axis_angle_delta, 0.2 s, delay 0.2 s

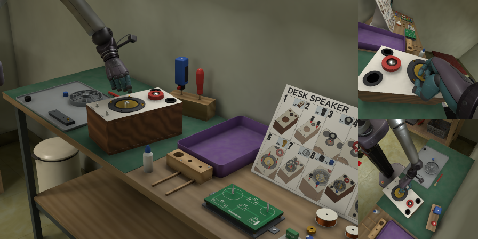R 553 -177 151, 16 -23 -96, -43 -89 14, 5, tips 18 33 106, 18 61 108, 7 44 74, -10 40 66, -21 39 60. Base. Camera -424 -1495 821, 62 66 -43, 73 -68 1

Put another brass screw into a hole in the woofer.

position: 0.0 0.0 -0.3; rotation: -0.24 -0.25 -0.94 17.4; gripper: 0.5; thumb: 0.0 0.0 0.0; index: 0.0 0.0 0.0; middle: 0.0 0.0 0.0; ring: 0.0 0.0 0.0; little: 0.0 0.0 0.0
base: 0.0 0.0 0.0
